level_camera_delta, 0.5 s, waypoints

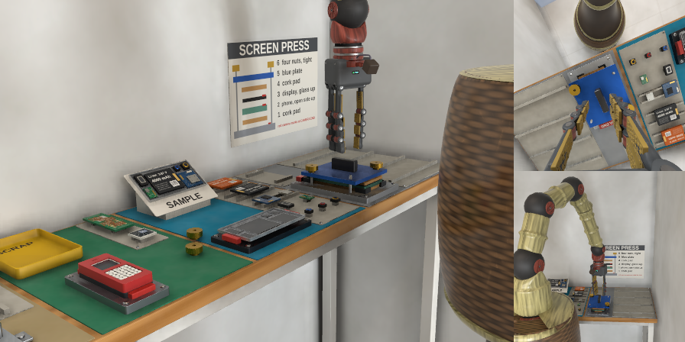R 193 259 1246, 1 100 0, -88 1 -47, 44. Base. Camera 366, -1 25 97, 100 2 0

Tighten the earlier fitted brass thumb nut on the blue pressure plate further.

R466501496500381500500 B500501500
